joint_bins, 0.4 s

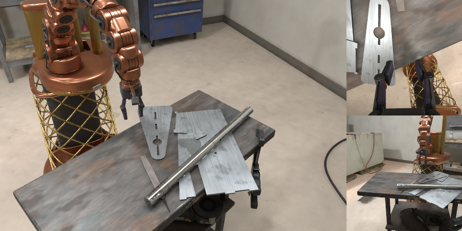R joints -9 13 -8 18 12 23 20, 598 174 917, -1 -1 -100, -10 -100 1, 46. Torso joints 552. Camera 1507 -58 1612, -73 32 -60, 40 92 0

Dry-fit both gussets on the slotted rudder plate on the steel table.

132 142 123 115 125 130 150 102 128
